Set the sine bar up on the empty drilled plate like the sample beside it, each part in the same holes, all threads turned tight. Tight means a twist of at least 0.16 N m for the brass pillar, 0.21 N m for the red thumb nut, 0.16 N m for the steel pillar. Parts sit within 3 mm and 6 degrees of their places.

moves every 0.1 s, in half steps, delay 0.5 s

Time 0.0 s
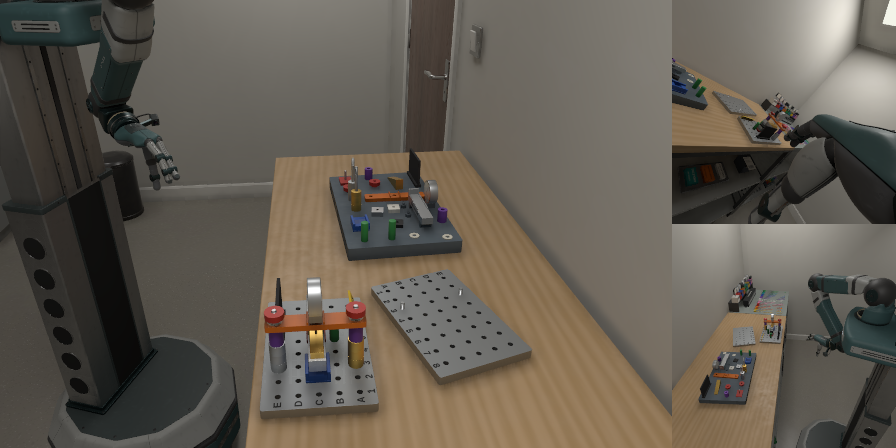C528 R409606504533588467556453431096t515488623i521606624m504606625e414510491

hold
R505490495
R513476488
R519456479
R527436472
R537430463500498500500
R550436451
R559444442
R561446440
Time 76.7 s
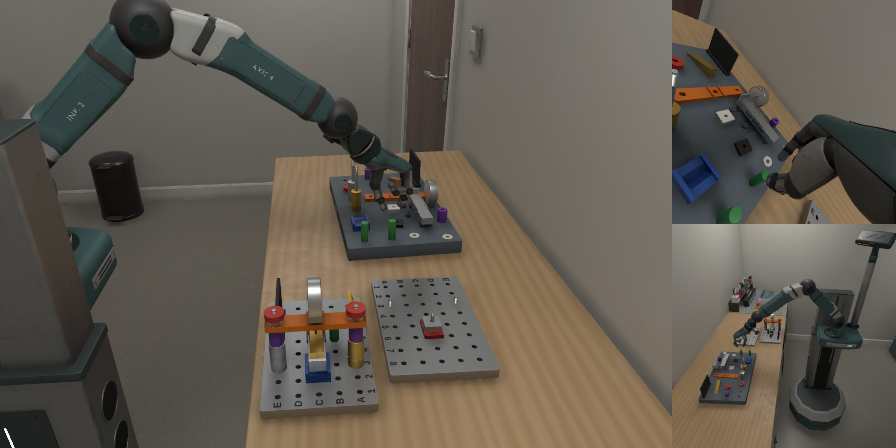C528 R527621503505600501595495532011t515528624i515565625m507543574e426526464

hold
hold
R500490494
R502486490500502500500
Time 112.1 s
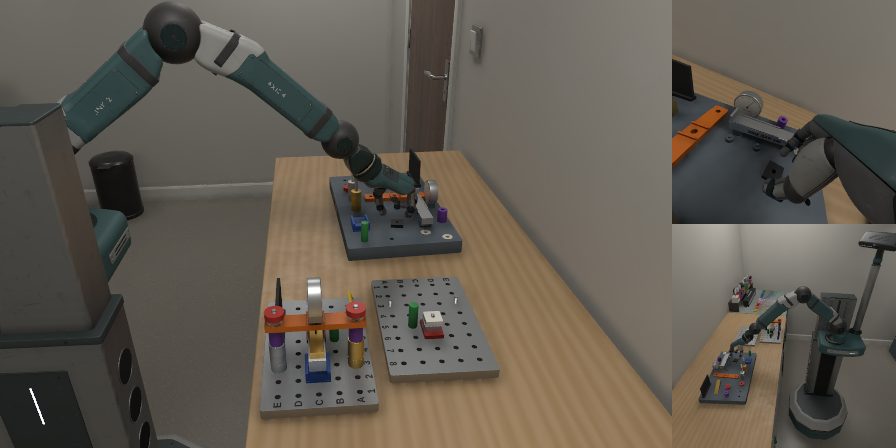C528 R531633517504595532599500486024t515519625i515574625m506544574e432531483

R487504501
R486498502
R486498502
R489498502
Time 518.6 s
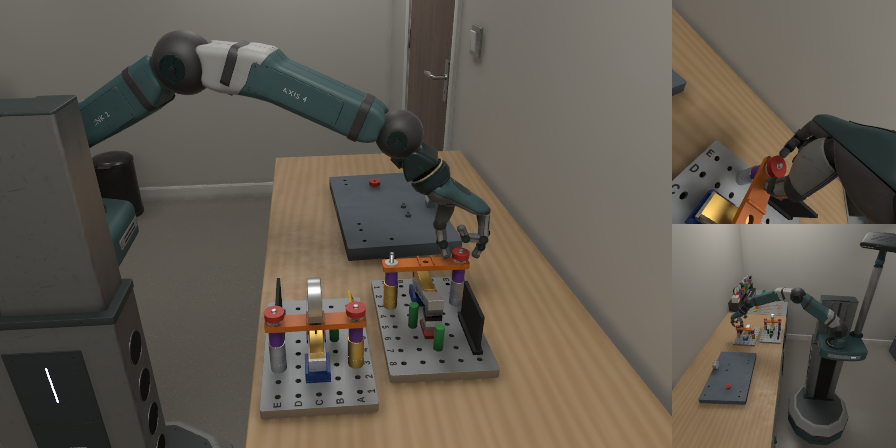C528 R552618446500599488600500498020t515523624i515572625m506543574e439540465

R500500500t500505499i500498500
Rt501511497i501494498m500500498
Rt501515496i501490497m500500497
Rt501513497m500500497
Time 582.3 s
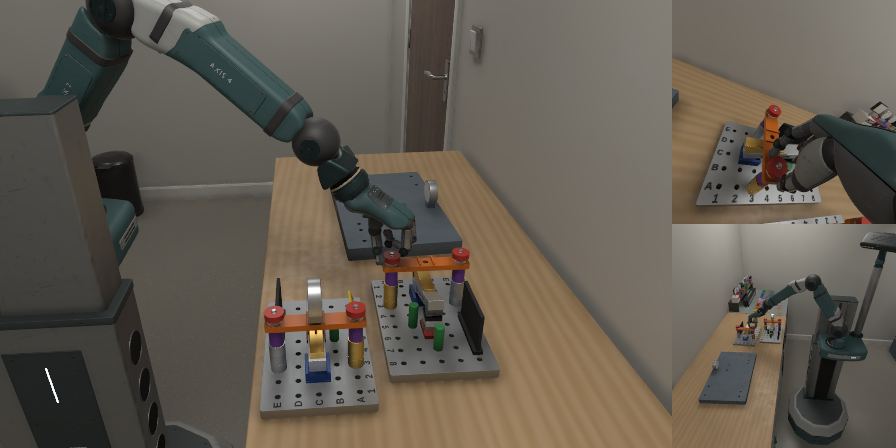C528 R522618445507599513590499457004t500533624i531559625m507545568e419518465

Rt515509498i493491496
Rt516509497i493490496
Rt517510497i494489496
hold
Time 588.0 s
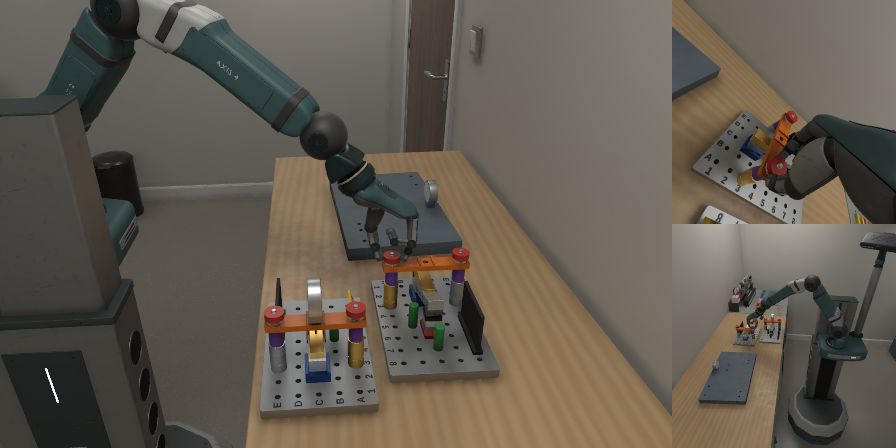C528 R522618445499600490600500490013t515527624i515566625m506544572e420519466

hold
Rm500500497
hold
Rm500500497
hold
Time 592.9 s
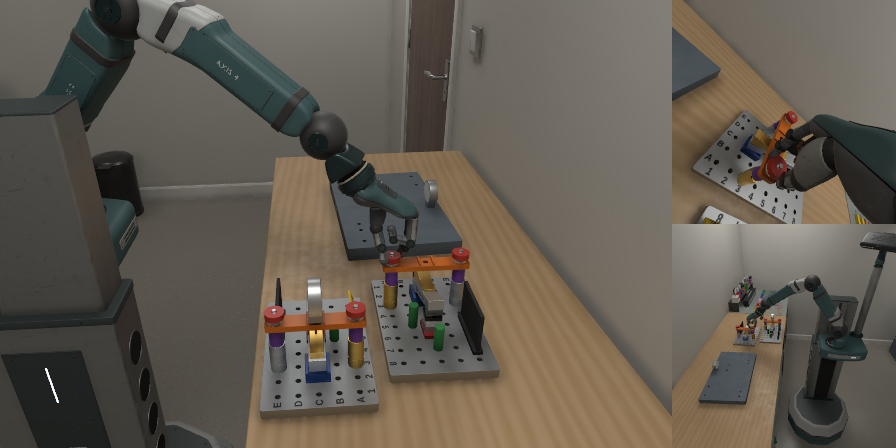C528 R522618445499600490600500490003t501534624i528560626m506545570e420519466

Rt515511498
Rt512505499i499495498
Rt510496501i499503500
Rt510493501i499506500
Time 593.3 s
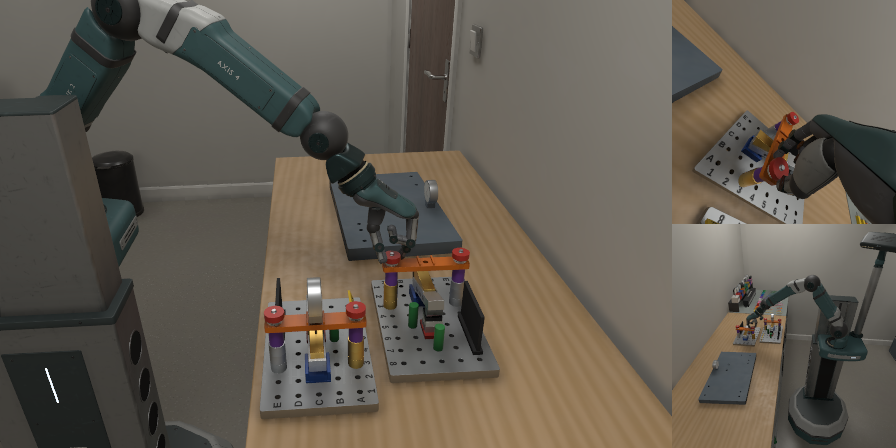C528 R522618446499600490600500491008t500531623i522562625m506545570e420519466

R497498500
hold
R499500496
hold
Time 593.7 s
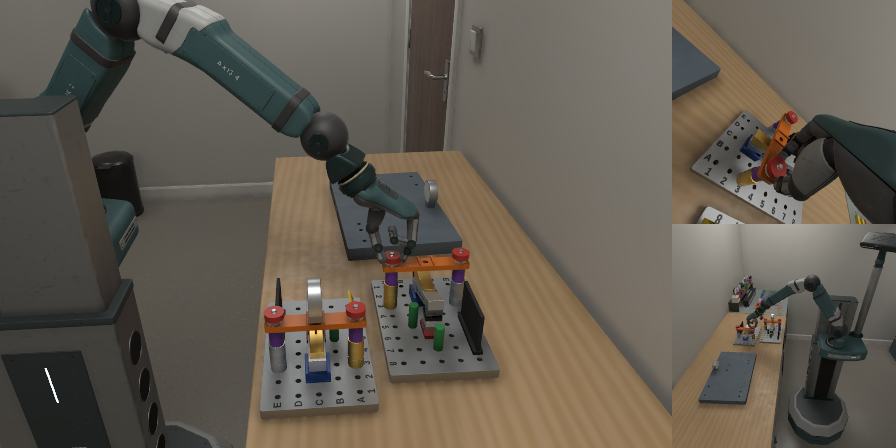C528 R522618445499599490600500491010t504529623i516564626m507545570e420519466

hold
Rt501500501i500501500m500500502
hold
Rt501498501i500503500m500500502
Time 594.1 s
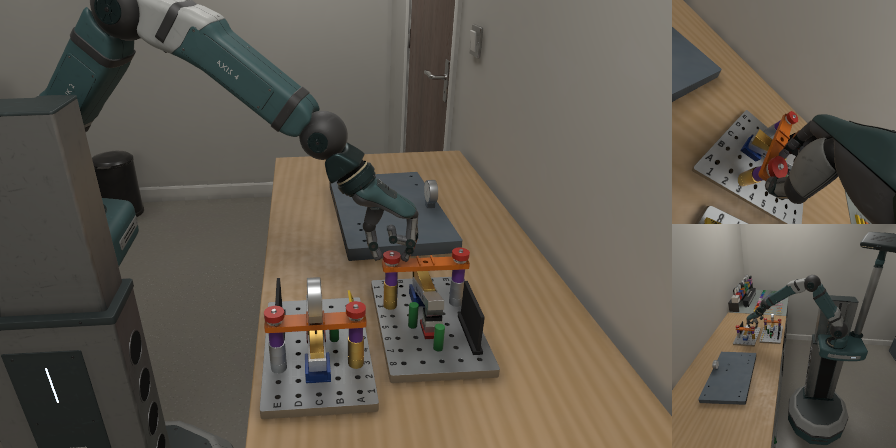C528 R522618445499600490600500491019t514523624i515570626m507545570e420519466

Rm500500502
Rt500498500
hold
Rm500499501
hold
Rm500499501
R500494500
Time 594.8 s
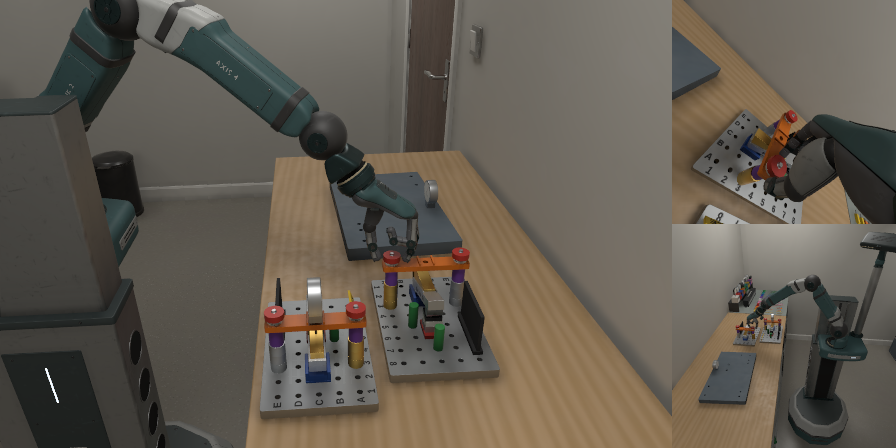C528 R522618445499600490600500490023t515521625i515573626m507545572e420519466

R500484500
R500478500
R500478500
R500486500
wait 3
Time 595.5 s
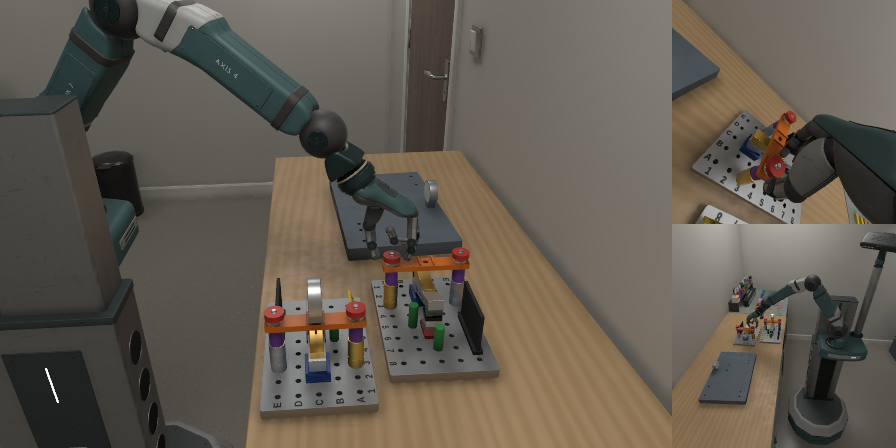C528 R522616445499600490600500490023t515520625i515573626m507543574e419518466

Rt500498500i500503500m499500502
Rt500490501i501512501m499501514
Rt500479501i502522501m498517537
Rt500474499i503523499m498548546
Rt500478497i503516498m498558533
Ri504511497m500539512
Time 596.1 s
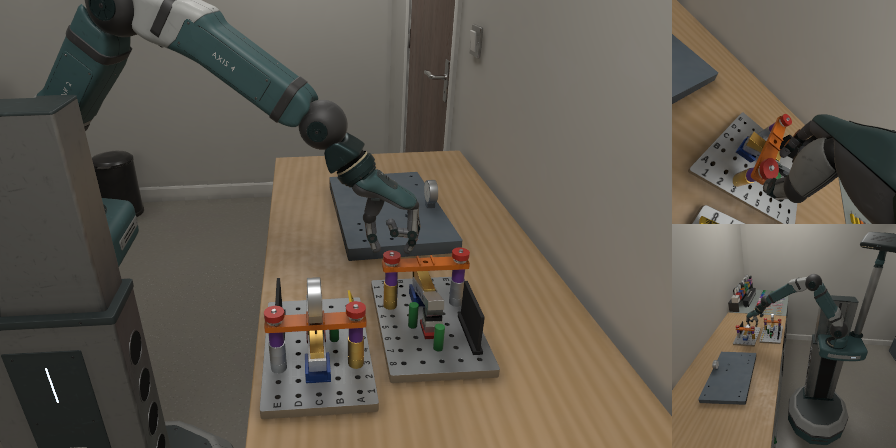C528 R522613445499600490600500490023t515520625i515573626m507543574e418518466

Rm500520501
Ri502504499m500509500
Rm500506500
hold
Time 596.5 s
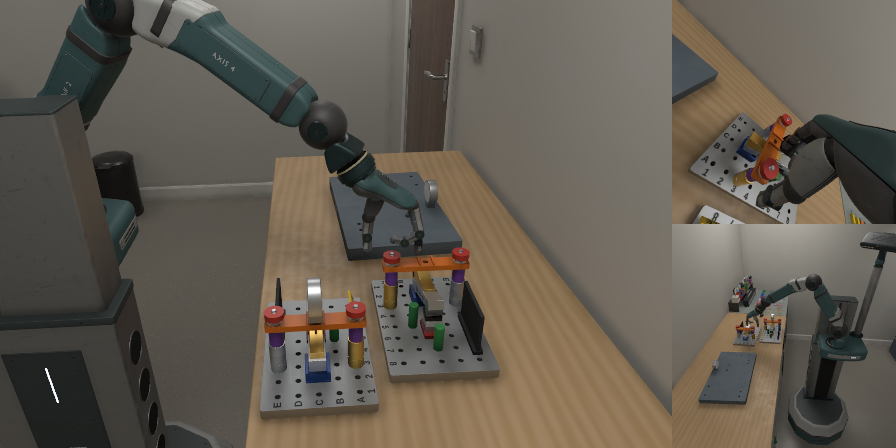C528 R522613445499600490600500490061t515501626i517594627m504560613e418518466

hold
hold
R503492513500498500500t500517501i500484501m500488500
R510488529503498500500
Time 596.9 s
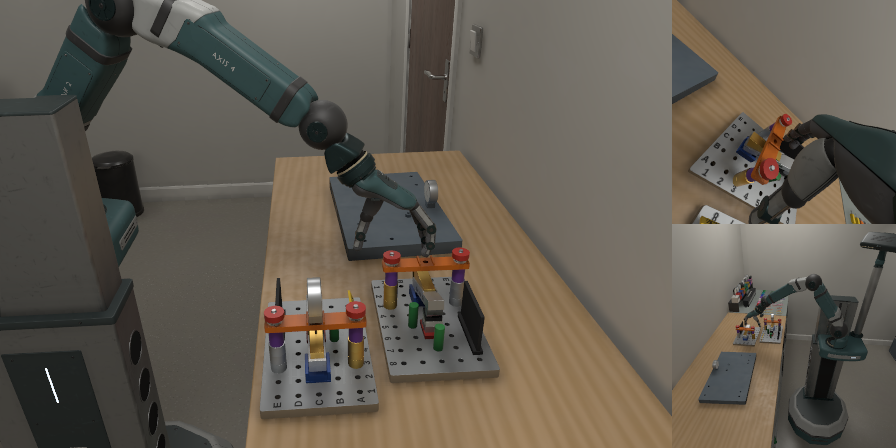C528 R522613445499600490600500490096t515489623i521605624m504604625e418518466

R517488549504496499500t500515501i500487500m500488500
R524492567504494499500t500513500i500488500m500488500
R530494585506492498500t500514500i500487500m500488500
R534496598509492498500t500513500i500487500m500488500
R536496604509492498500t500511500i500488500m500488500
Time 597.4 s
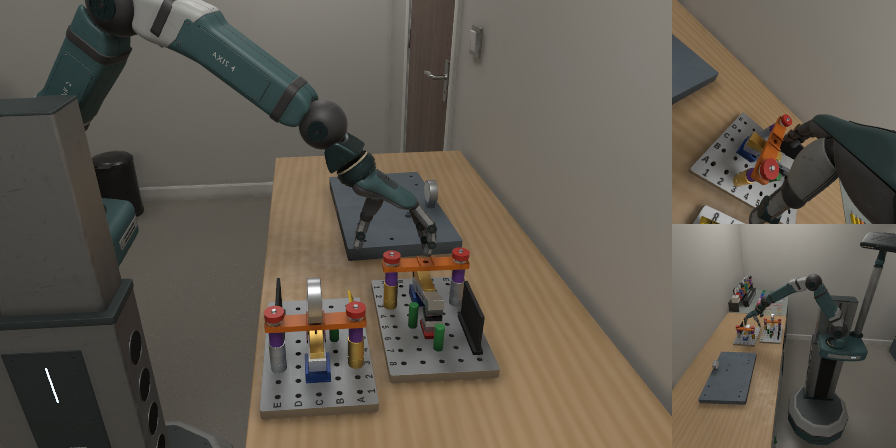C528 R522613446499600490600500491095t515492624i521601625m504603625e418517467

R535500606509492498500i500495500m500488500
R535500606509492498500t500502500i500495500m500495500
R536498607509494498500t500502500m500495500
R536500607509494498500i500497500m500499500
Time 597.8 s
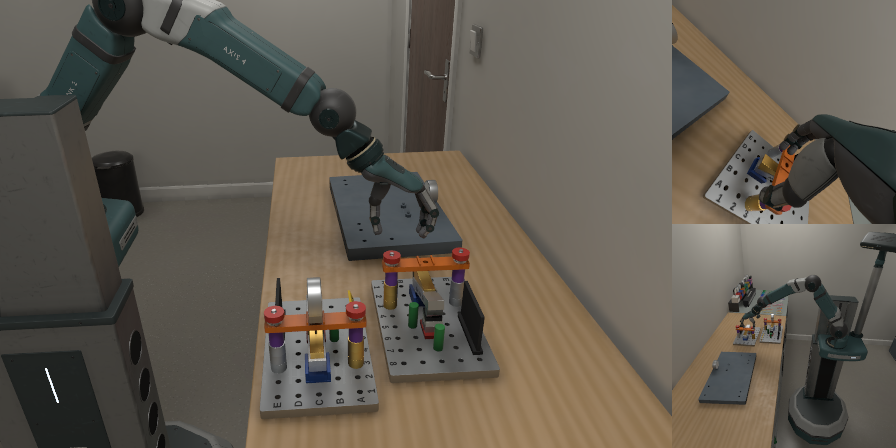C528 R527611459500600494600500495056t515513624i521582625m504586625e420518471

R536500607509494498500i500499500m500498500
R536500607509494498500t501504499i500498499m500498499
R535500606509494498500t501500500i500501500m500499500
R535500606509494498500t500499500
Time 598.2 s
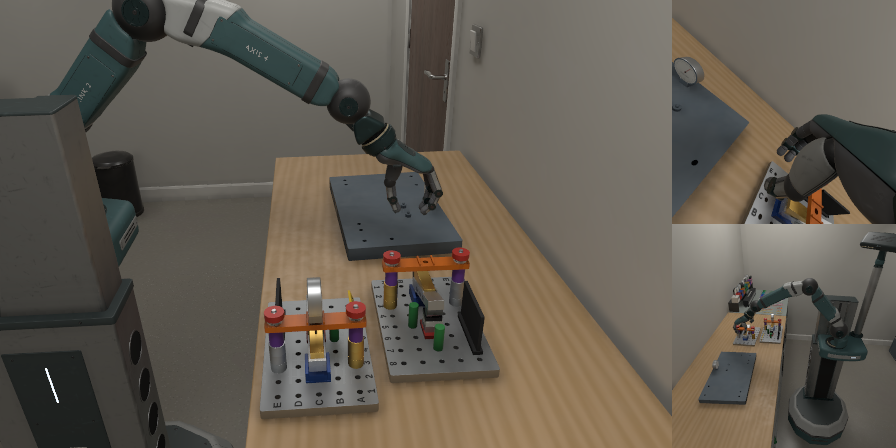C528 R534611480501600499600499500034t515523624i521572625m504573625e424521477

R535500606507494499500
R535502603507496499500
R534506601509496498500
R530514591509496498500
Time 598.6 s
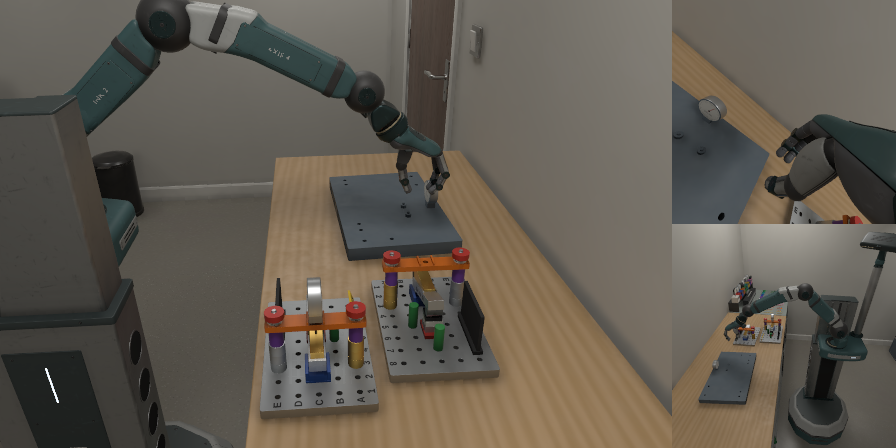C528 R542610503502600505600498505030t515524624i521569625m504570625e430527485

R525522577
R516530548504498499500
R506536522
R501526507
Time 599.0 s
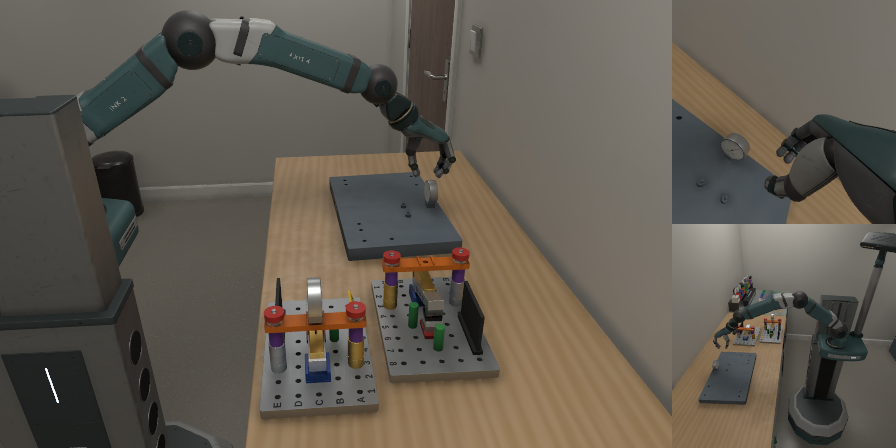C528 R549611525502599511600497509031t515524624i521570625m504570625e437537493

R500514503
R500506500
hold
hold
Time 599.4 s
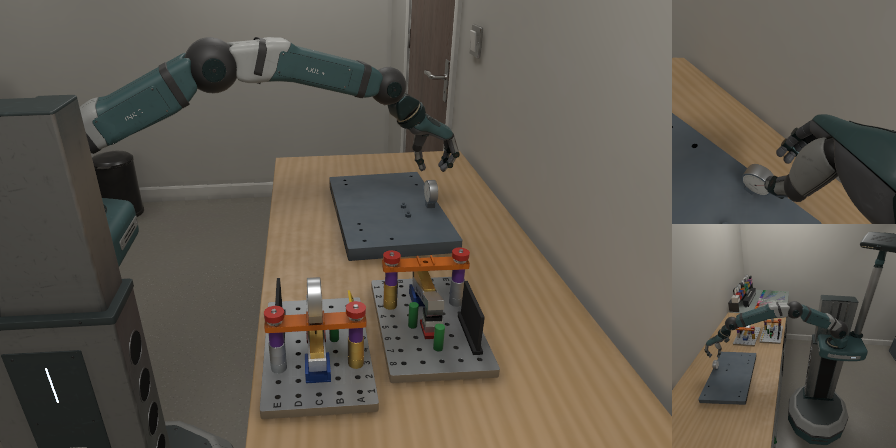C528 R555615540502599515599496511031t515524624i521570625m504570625e442548500

hold
R500510500
R500518500
R499522501
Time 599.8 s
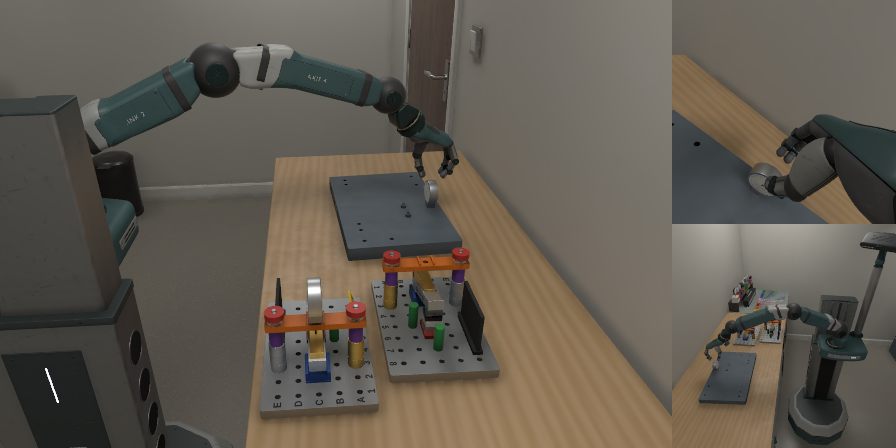C528 R555619541503599516599496511031t515524624i521570625m504570625e443550501

R499522501
R499522499
R500522500
R500520500
R500518500
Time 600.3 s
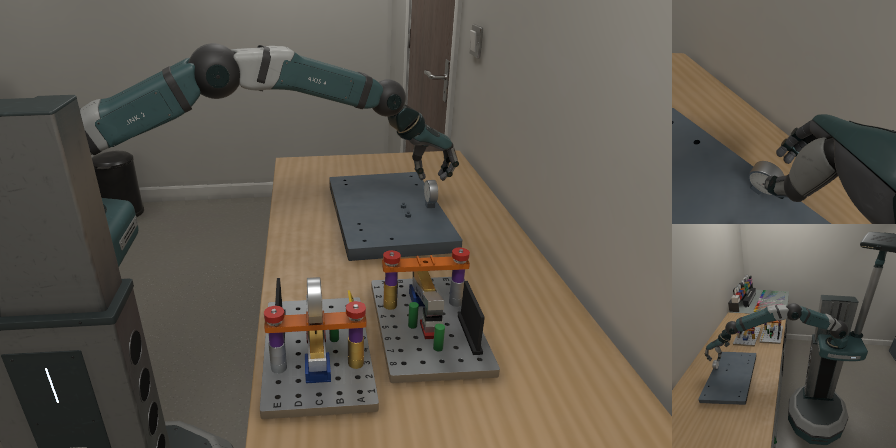C528 R555621541503599516599496511031t515524624i521570625m504570625e443551501

hold
hold
hold
hold
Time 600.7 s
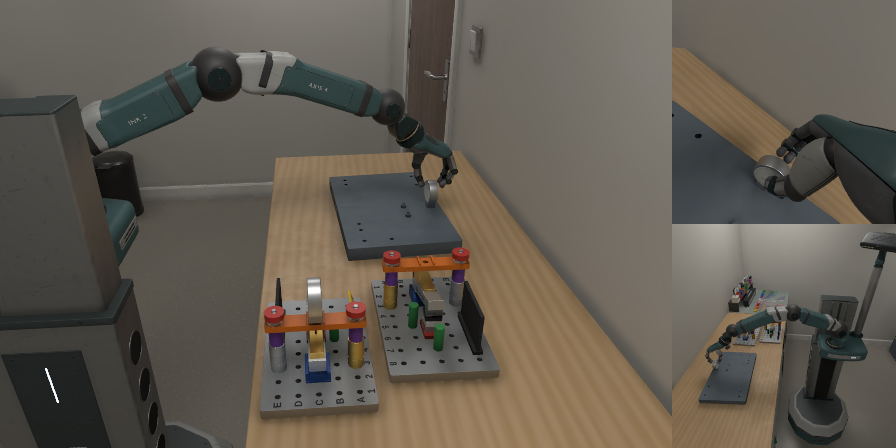C528 R555626541503599516599496511031t515524624i521570625m504570625e444552501

Rt500505500i500496500m500495500
hold
Ri500495500m500495500
Rt500504500i500495500m500495500
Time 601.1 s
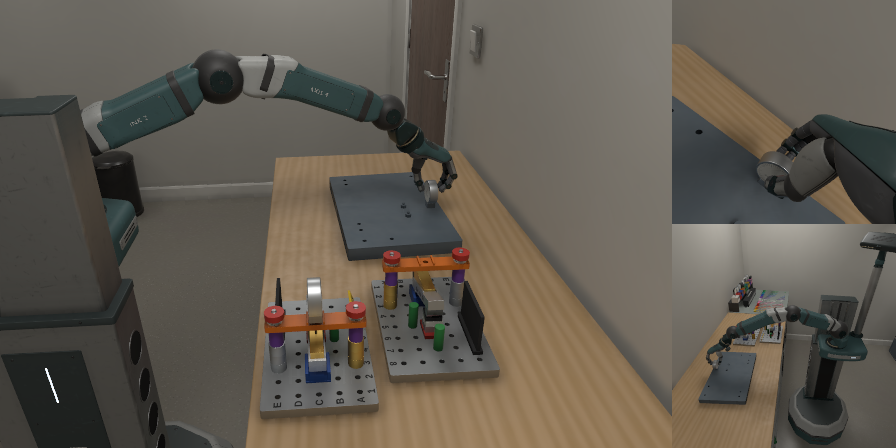C528 R555628541503599516599496511031t515524624i521570625m504570625e444553501

Rt500504500i500495500m500495500
Ri500495500m500495500
Rt500500499i500499500m500499500
Rt500506499i500497499m500498499
Rt501513497i500494498m500497498
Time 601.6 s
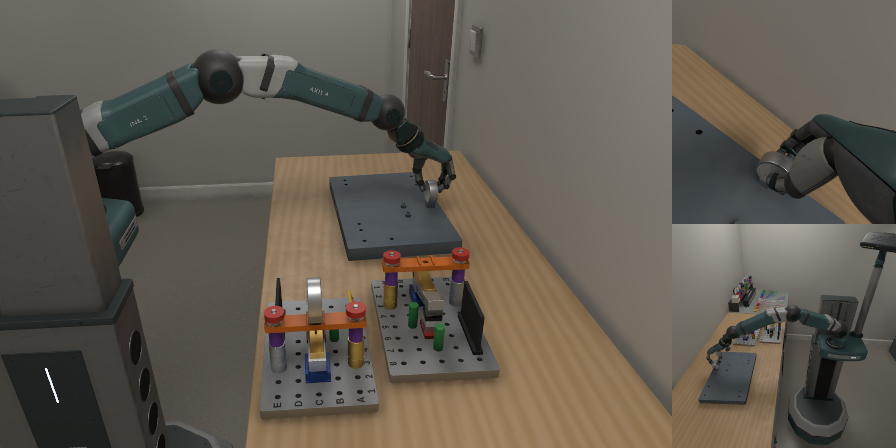C528 R555628541503599516599496511021t515528624i521565625m504565625e444553501

Rt501516495i500491496m500495497
Ri500491497
R500490500t501515495i499489497m501493498
R500478500
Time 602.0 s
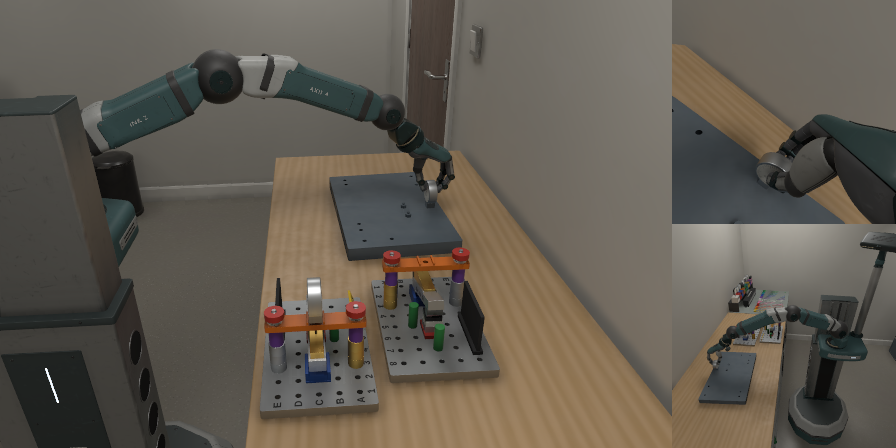C528 R555628541503599516599496511018t515529624i521562626m504562626e444553501

R500464500
R497454500
R488440492
R475428484500502500500
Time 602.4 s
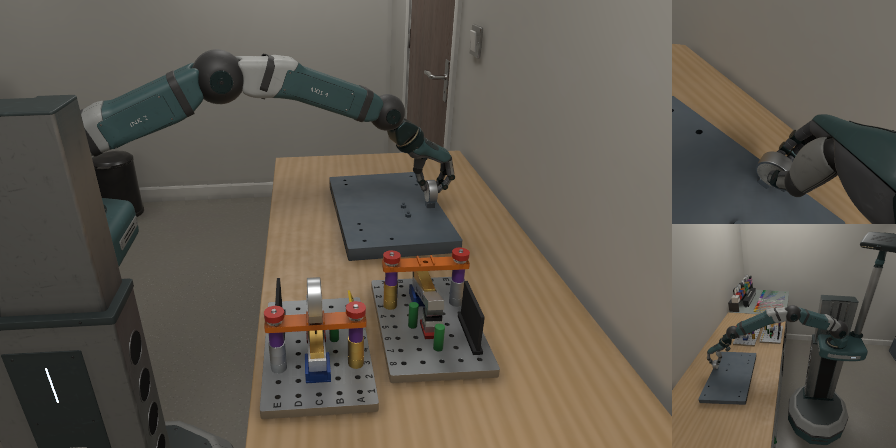C528 R555628541503599516599496511015t515532624i521562625m504562625e444553501

R458426471
R443432460500504500500
R436440455
R435446456499504501500
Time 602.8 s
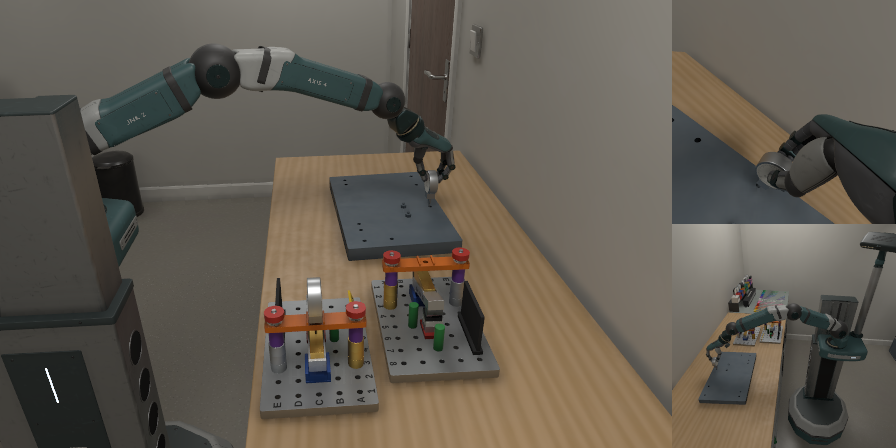C528 R555620541503599516599496511015t515531624i520561626m505561626e443551501

R443452463500504503500
R454460469
R469472477499502501500
R478482485
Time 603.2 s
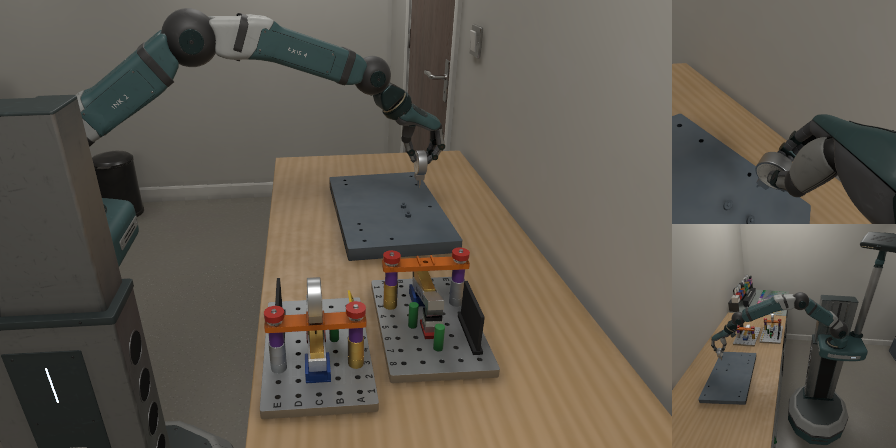C528 R545606534504599516599495509015t515531624i520561626m505561626e434535497

R489492491
hold
R500500500
hold
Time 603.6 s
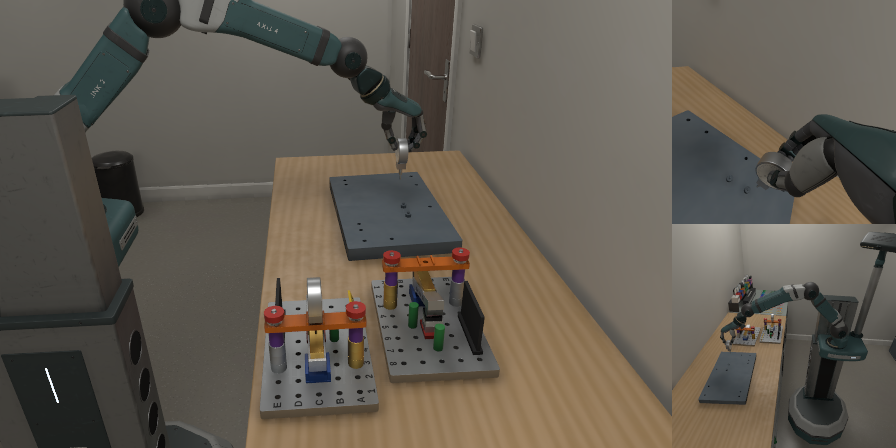C528 R534596527504599516600495507015t515531624i520561626m505561626e423522492

hold
B495500500
B484500500
B472500500
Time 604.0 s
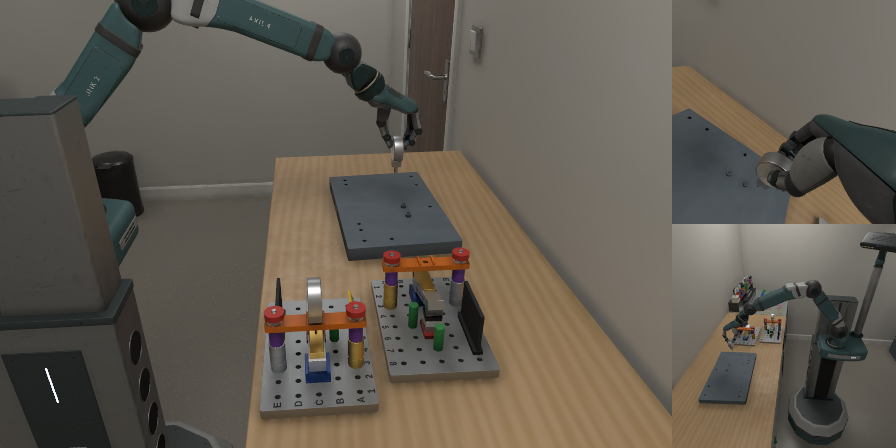C528 R532595525503599515600496506015t515531624i520561626m505561626e420519491

B461500499
B451500499
B443500499
B437500499
B434500499
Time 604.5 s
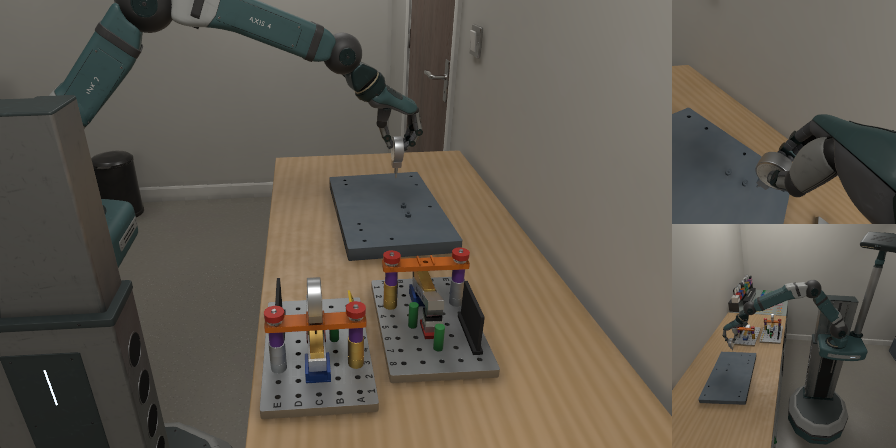C528 R532595524503599515600496506015t515531624i520561626m505561626e420519488

B433500499
B433500499
B436500498
B441500499
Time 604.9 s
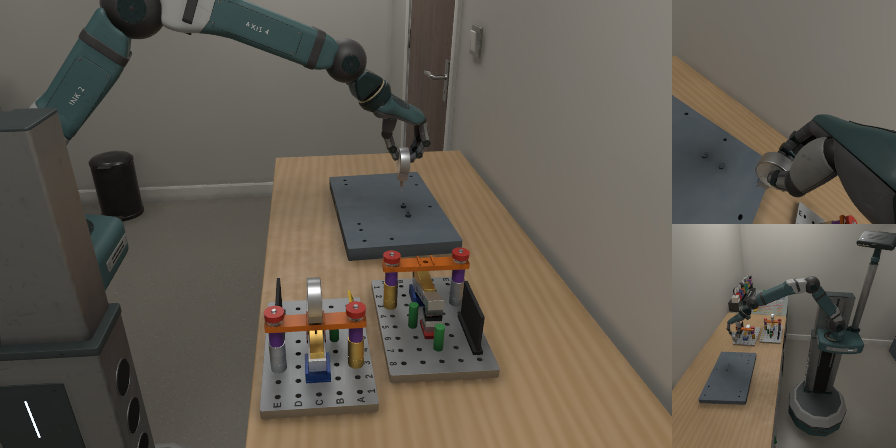C528 R533595503503599515600496506015t515531624i520561626m505561626e421519469

B448500499
B456500499
B466500499
B478500500
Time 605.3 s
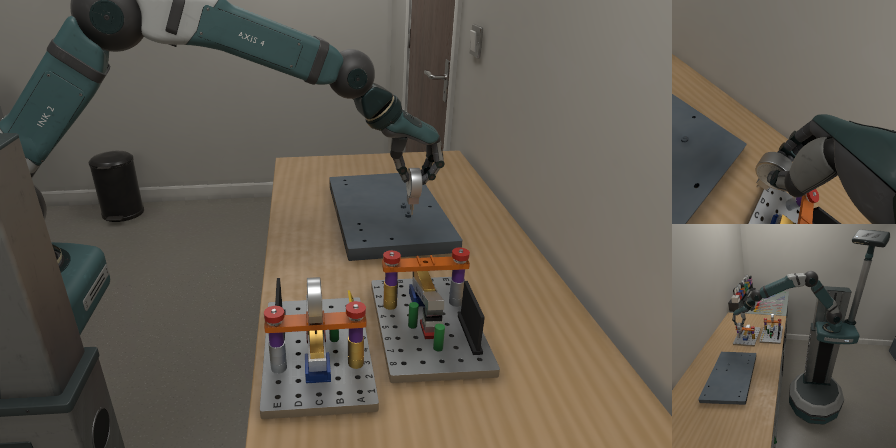C528 R535595474503599515600496506015t515531624i520561626m505561626e423519440

B490500500
hold
hold
hold
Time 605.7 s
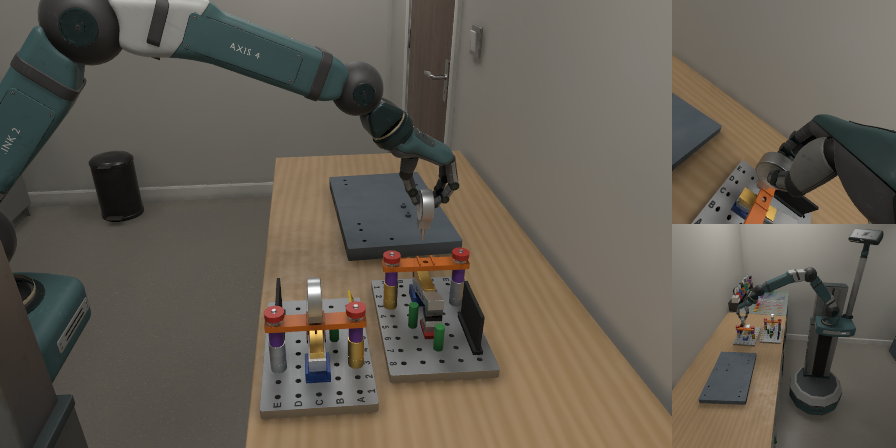C528 R536595451503599515600496506015t515531624i520561626m505561626e424519417

R500498497
hold
hold
R499506501
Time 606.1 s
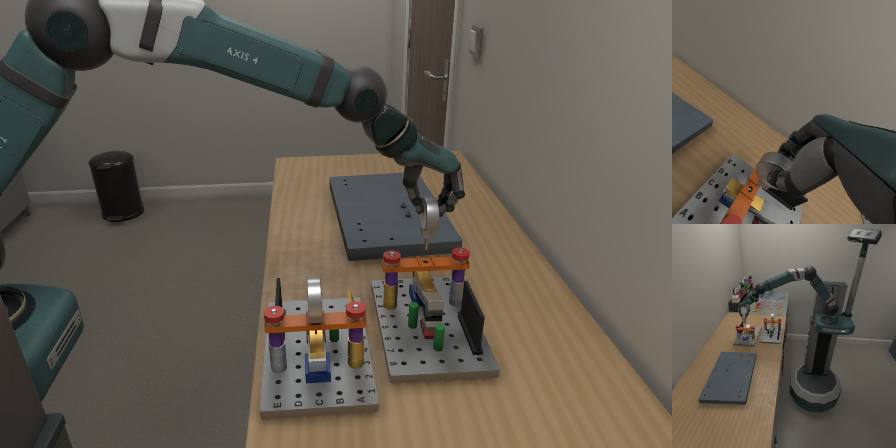C528 R537595445503599515600496505015t515531624i520561626m505561626e424519411

R499514501500498497500
R500518503
R500516503500498497500
R500514503
R499508501
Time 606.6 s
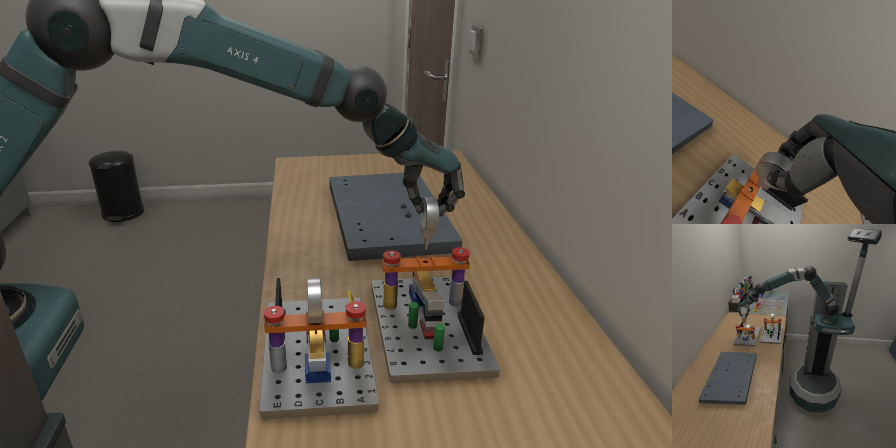C528 R537595445503599515600496505015t515531624i520561626m505561626e424519411

R500504500
hold
hold
hold
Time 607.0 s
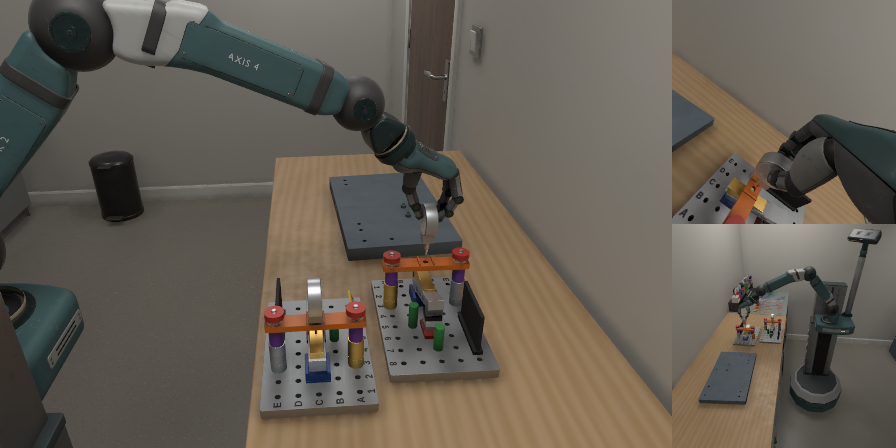C528 R537598446505599515600494506015t515531624i520561626m505561626e425520412

hold
hold
hold
R499498499
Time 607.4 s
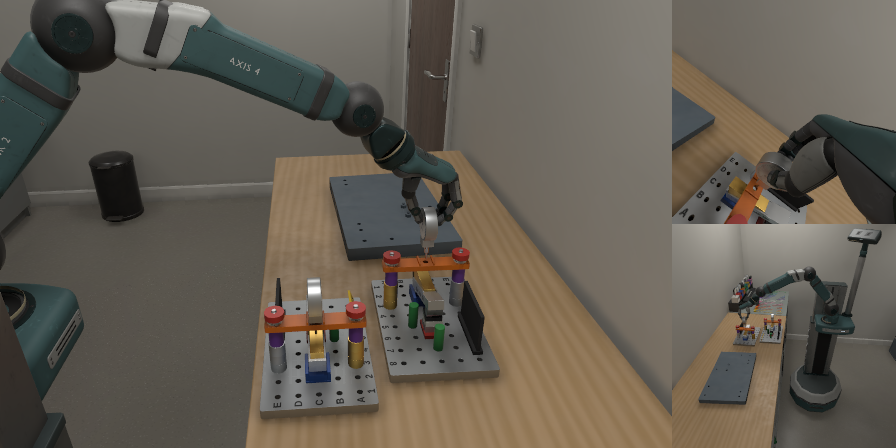C528 R537600446505599515600494507015t515531624i520561626m505561626e425520412

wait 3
R499502499
R499506499
R499508499
R500510500
R500510500
R500510500
R499510499
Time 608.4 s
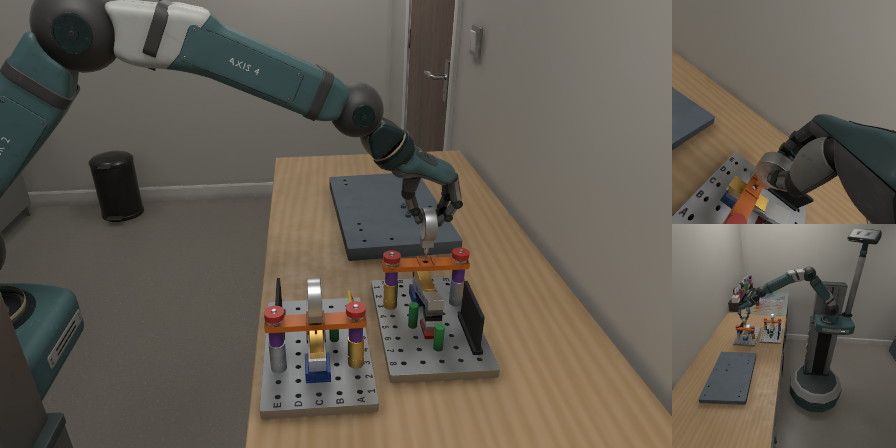C528 R536600446505599515600494507015t515531624i520561626m505561626e425520412

R499510499
R500510500
R500510500
R500510500
